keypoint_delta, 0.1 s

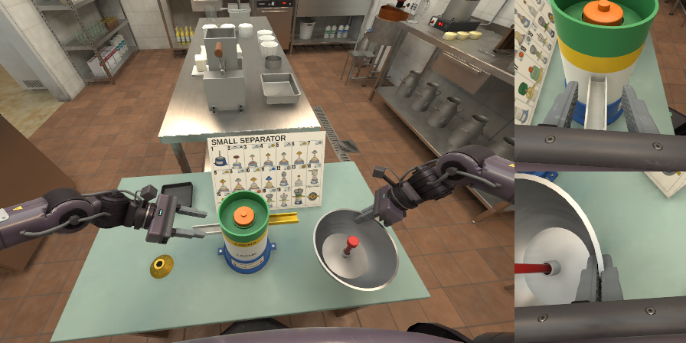R 305 554 298, -47 88 3, 48 22 85, 3. L -151 504 254, 86 50 8, 9 0 -100, 48. Base. Camera 718, 0 75 66, 100 0 0

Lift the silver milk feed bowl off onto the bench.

R511541507501501502497499494 L500500500500500500500500500 B500500500
